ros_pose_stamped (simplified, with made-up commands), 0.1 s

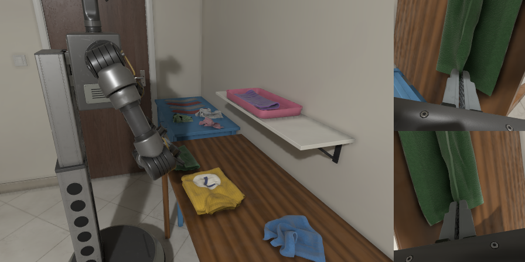R 388 -64 42, 71 23 -66, 68 -2 73, 3. L 395 163 43, 70 -23 -67, -69 3 -72, 4. Base. Camera 27 -1169 699, 35 86 -38, 93 -37 1
right_pose: {position: {x: 0.3876, y: -0.0637, z: 0.0422}, orientation: {x: 0.619, y: 0.669, z: 0.360, w: 0.200}}
right_gripper: {position: 0.0027}
left_pose: {position: {x: 0.3950, y: 0.1633, z: 0.0427}, orientation: {x: -0.604, y: 0.687, z: -0.349, w: 0.203}}
left_gripper: {position: 0.0040}
base: {forward: 0.0000, left: 0.0000, turn_left: 0.000}

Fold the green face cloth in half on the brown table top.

right_pose: {position: {x: 0.3787, y: -0.0631, z: 0.0401}, orientation: {x: 0.618, y: 0.669, z: 0.361, w: 0.202}}
right_gripper: {position: 0.0035}
left_pose: {position: {x: 0.3861, y: 0.1649, z: 0.0405}, orientation: {x: -0.606, y: 0.684, z: -0.350, w: 0.206}}
